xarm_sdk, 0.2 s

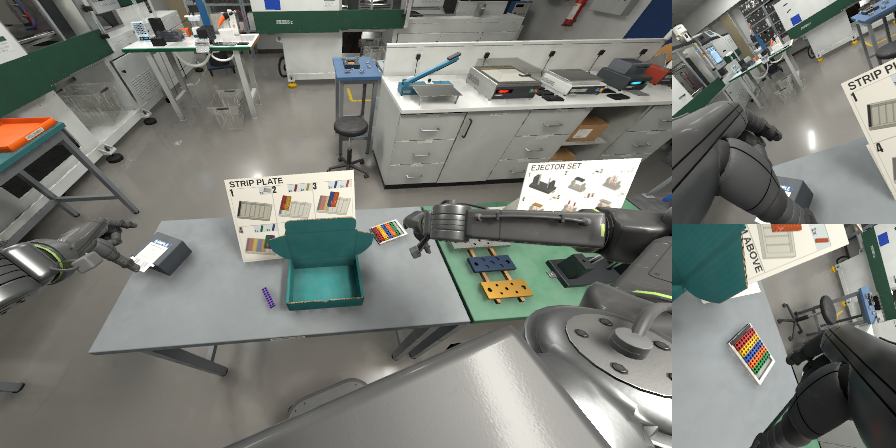R 404 -358 220, -3 -33 -94, 99 10 -6, 59, tips 13 -10 103, 13 86 105, 6 36 62, -8 34 55, -18 33 50. L 497 275 355, 29 -22 -93, -96 -7 -29, 59, tips 13 10 103, 13 -86 105, 5 -36 62, -9 -34 56, -18 -33 50. Base. Head -19 50. Camera 124 -25 724, 61 -21 -77, -33 -95 0
right.set_servo_cartesian([403.8, -357.9, 220.2, -176.2, 18.9, 97.0])
right.set_gripper_position(621)
right.move_thumb(12.6, -10.5, 103.3)
right.move_index(13.1, 85.9, 104.9)
right.move_middle(5.5, 36.1, 62.0)
right.move_ring(-8.2, 34.1, 55.0)
right.move_little(-18.2, 32.9, 50.0)
left.set_servo_cartesian([497.1, 274.7, 355.5, -162.9, -13.1, -89.9])
left.set_gripper_position(619)
left.move_thumb(12.7, 10.1, 103.4)
left.move_index(13.1, -86.0, 104.8)
left.move_middle(5.0, -36.3, 62.1)
left.move_ring(-8.6, -33.7, 55.9)
left.move_little(-18.1, -33.1, 50.1)
base.move(0.0, 0.0, 0.0)
head.move(-19.0, 50.1)

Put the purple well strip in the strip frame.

right.set_servo_cartesian([396.0, -289.3, 220.3, -176.7, 18.4, 97.7])
right.set_gripper_position(620)
right.move_thumb(12.9, -10.0, 103.2)
right.move_index(13.2, 89.0, 103.6)
right.move_middle(5.5, 36.1, 62.1)
right.move_ring(-8.2, 34.3, 54.4)
right.move_little(-18.1, 32.9, 50.0)
left.set_servo_cartesian([497.4, 274.8, 355.3, -163.0, -13.1, -89.9])
left.set_gripper_position(618)
left.move_thumb(12.7, 10.2, 103.6)
left.move_index(13.0, -88.9, 103.7)
left.move_middle(5.0, -37.1, 61.4)
left.move_ring(-8.7, -33.5, 55.1)
left.move_little(-17.9, -33.1, 50.2)
